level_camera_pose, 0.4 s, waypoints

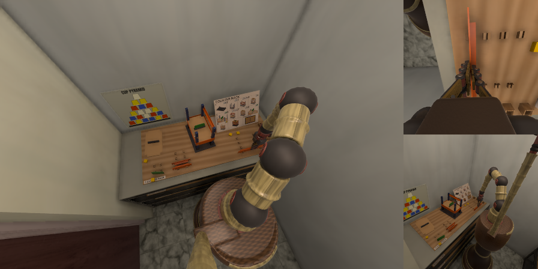R 424 998 498, 0 100 -1, -26 1 96, 2. Base. Camera 1054, 0 85 53, 100 0 0
R606750374500600499474501596002 B500500500

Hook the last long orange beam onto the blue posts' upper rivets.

R594711377500600499487501599000
